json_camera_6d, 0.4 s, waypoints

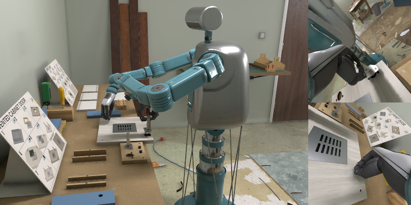R -253 84 1613, -2 96 29, -44 25 -86, 0, tips 15 41 124, 21 51 125, 4 49 125. L -28 91 1442, -1 96 29, -99 4 -16, 2, tips 18 -33 107, 18 -57 109, 6 -45 63. Base. Camera 602, 1 -96 -29
{"right": {"position": [-0.253, 0.084, 1.613], "rotation": [0.898, 0.141, -0.418, -0.441, 0.250, -0.862], "gripper": 0.000, "thumb": [0.015, 0.041, 0.124], "index": [0.021, 0.051, 0.125], "middle": [0.004, 0.049, 0.125]}, "left": {"position": [-0.028, 0.091, 1.442], "rotation": [0.168, 0.290, -0.942, -0.986, 0.044, -0.162], "gripper": 0.002, "thumb": [0.018, -0.033, 0.107], "index": [0.018, -0.057, 0.109], "middle": [0.006, -0.045, 0.063]}, "base": [0.000, 0.000, 0.000]}

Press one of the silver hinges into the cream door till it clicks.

{"right": {"position": [-0.253, 0.084, 1.613], "rotation": [0.897, 0.142, -0.418, -0.441, 0.251, -0.862], "gripper": 0.000, "thumb": [0.015, 0.043, 0.123], "index": [0.021, 0.047, 0.125], "middle": [0.004, 0.049, 0.125]}, "left": {"position": [-0.028, 0.097, 1.444], "rotation": [0.124, 0.289, -0.949, -0.992, 0.033, -0.119], "gripper": 0.000, "thumb": [0.020, -0.051, 0.096], "index": [0.023, -0.039, 0.096], "middle": [0.006, -0.045, 0.063]}, "base": [0.000, 0.000, 0.000]}
